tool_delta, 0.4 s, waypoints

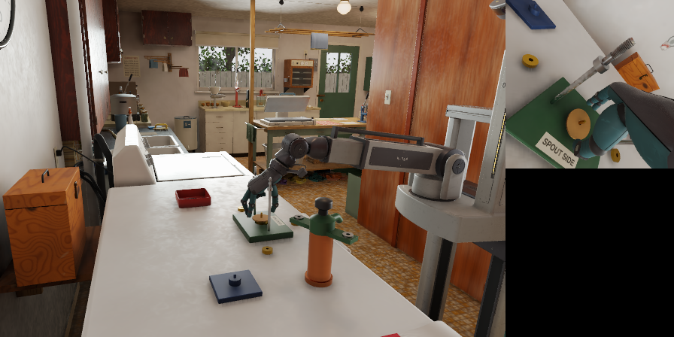R 31 414 1076, -2 99 14, -93 3 -36, 68, tips 15 6 122, 24 89 123, 7 89 123, -8 29 73, -18 30 64. Base. Camera 1414, 0 25 97, 100 -2 0

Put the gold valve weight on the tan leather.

R498506482500507523492t500507500i500497500m500495500r500502505l500502507 B500500500
